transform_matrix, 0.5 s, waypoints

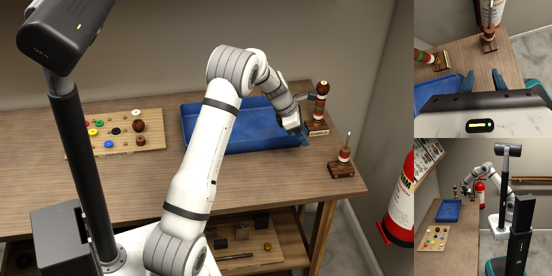R 586 349 126, 45 -20 -87, -41 -91 0, 42. Base. Camera -71 -582 1138, 25 69 -68, 93 -36 -2
matrix: 0.790 -0.413 0.454 0.586 -0.360 -0.911 -0.201 0.349 0.497 -0.005 -0.868 0.126; gripper: 0.042
base: 0.000 0.000 0.000

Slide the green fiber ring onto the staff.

matrix: 0.870 0.071 0.487 0.431 0.062 -0.997 0.034 0.469 0.488 0.001 -0.873 0.119
